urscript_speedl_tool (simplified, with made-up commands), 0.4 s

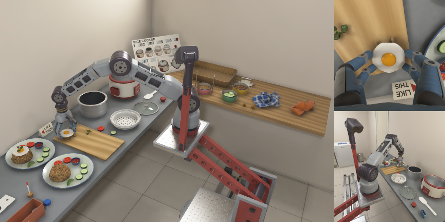R -540 1142 1489, 0 100 -1, -67 0 -75, 70, tips 18 -45 147, 18 42 147, -18 39 147, -18 -40 147. Base. Camera 1183, 2 55 84, 100 -4 0

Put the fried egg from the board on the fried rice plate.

speedl(in_tool([0.097, 0.081, -0.104, 0.00, 0.00, 0.00]), a=5)
rq_move(145)
set_thumb([0.000, 0.009, -0.002])
set_index([0.000, -0.009, -0.002])
set_middle([0.000, -0.010, -0.002])
set_ring([0.000, 0.010, -0.002])
set_base([0.000, 0.000, 0.000])
